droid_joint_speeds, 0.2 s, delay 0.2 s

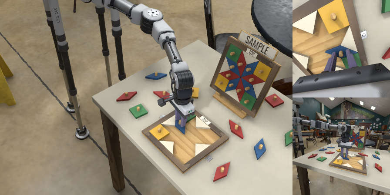R joints -35 82 87 47 -83 -86 -107, 914 132 837, 1 -1 -100, -100 -8 -1, 30. Torso joints 653. Base. Camera 1708 -365 1921, -64 28 -71, 42 91 -2

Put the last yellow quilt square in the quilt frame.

[-0.59, 0.01, -0.03, 1.09, 0.03, -0.21, -0.02, 0.72, 0.000, 0.000, 0.000, 0.00]
